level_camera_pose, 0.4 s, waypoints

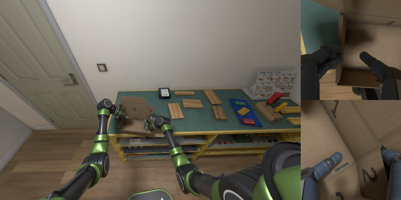R -32 813 546, -40 57 72, 52 -51 69, 48, tips 0 -25 143, 12 39 147, -12 40 146. L -227 748 516, 2 98 21, 99 1 -11, 32, tips 0 25 145, 12 -24 146, -12 -23 145. Base. Camera 841, 0 71 71, 100 0 0
R492703386460557572552449569048t500500500i500500500m500500500 L443687379502598521599501489032t500500500i500500500m500500500 B500500500

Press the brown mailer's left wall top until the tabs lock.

R492707386463559572549447569055t500489503i500494500m500499501 L443691379502598520599500489032i500499500m500498502
